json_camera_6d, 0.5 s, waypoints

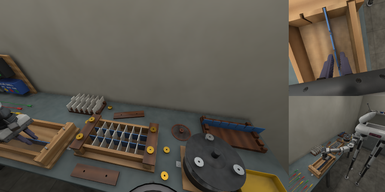R -539 211 523, 18 79 59, -19 61 -77, 18. Base. Camera 1409, 0 -78 -63
{"arm": {"position": [-0.539, 0.211, 0.523], "rotation": [0.965, -0.031, -0.260, -0.187, 0.613, -0.767], "gripper": 0.018}, "base": [0.000, 0.000, 0.000]}

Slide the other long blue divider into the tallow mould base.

{"arm": {"position": [-0.544, 0.170, 0.493], "rotation": [0.963, -0.021, -0.270, -0.199, 0.619, -0.760], "gripper": 0.018}, "base": [0.000, 0.000, 0.000]}
